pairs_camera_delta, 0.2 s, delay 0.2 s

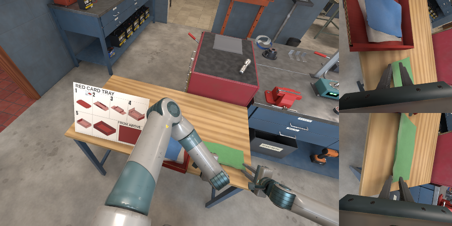R 412 303 860, -8 -6 100, 25 -97 -4, 24. L 179 243 883, -6 -7 100, 25 -97 -5, 26. Base. Camera 1650, 8 -62 -78

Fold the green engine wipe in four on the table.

R: position x=-5 y=+7 z=-31 rotation rx=-8.2 ry=-1.8 rz=+0.0 grip=+5 | L: position x=-5 y=+9 z=-32 rotation rx=-8.2 ry=-2.2 rz=+0.2 grip=+1 | base forward=+0 left=+0 turn_left=+0.0
